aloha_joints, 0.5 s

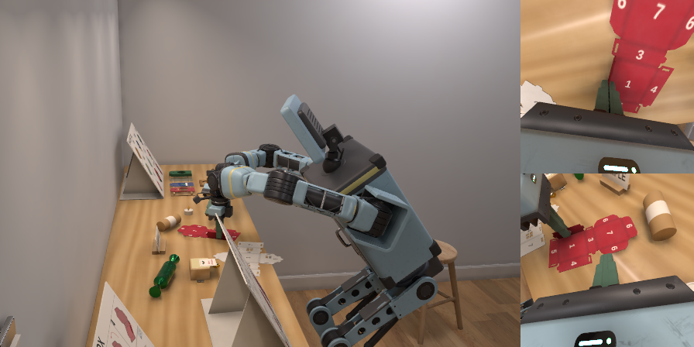R joints 133 58 -96 108 -74 37 -16, 596 -164 48, 40 68 -61, 86 -51 0, 0. L joints 148 4 -112 74 -63 78 37, 569 -8 19, 0 0 -100, -43 -90 0, 0. Torso joints 248. Base. Camera 774 1827 789, -18 -94 -28, -98 18 3
[2.582, 0.076, -1.949, 1.287, -1.106, 1.362, 0.648, 0.00, 2.314, 1.017, -1.672, 1.883, -1.298, 0.650, -0.282, 0.00, 0.248, 0.000, 0.000, 0.000]

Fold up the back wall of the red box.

[2.688, 0.201, -1.994, 1.617, -1.322, 1.079, 0.888, 0.00, 2.294, 1.006, -1.670, 1.847, -1.288, 0.644, -0.313, 0.00, 0.247, 0.000, 0.000, 0.000]
